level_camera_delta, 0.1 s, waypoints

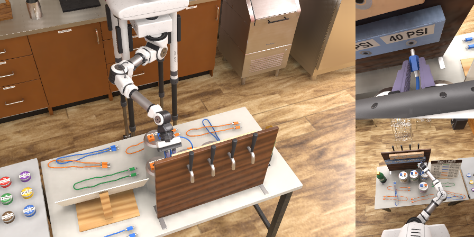R -5 1437 1127, 24 73 -64, -93 -1 -36, 17. Base. Camera 2450, 1 71 71, 100 -1 0

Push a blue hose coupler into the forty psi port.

R501500498499499500483 B500500500
